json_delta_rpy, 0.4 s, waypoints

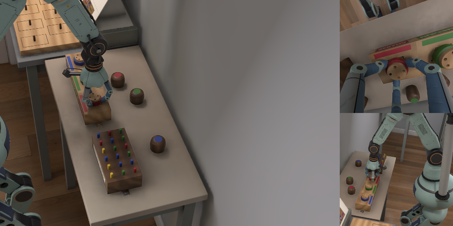R 373 42 68, -1 0 -100, 72 69 -1, 41, tips 0 -28 145, 27 14 145, -24 14 145. Base. Camera 84 -1274 1427, 28 63 -72, 94 -33 7

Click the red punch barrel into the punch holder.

{"arm": {"position": {"x": -0.2, "y": -0.9, "z": 0.0}, "rotation": {"roll": -0.3, "pitch": 0.1, "yaw": 0.8}, "grip": 0.39, "thumb": {"thumb_x": 0.0, "thumb_y": -9.3, "thumb_z": 0.4}, "index": {"index_x": 6.5, "index_y": 4.1, "index_z": 0.6}, "middle": {"middle_x": -8.6, "middle_y": 4.5, "middle_z": 0.7}}, "base": {"forward": -0.1, "left": 0.2, "turn_left": 0.0}}
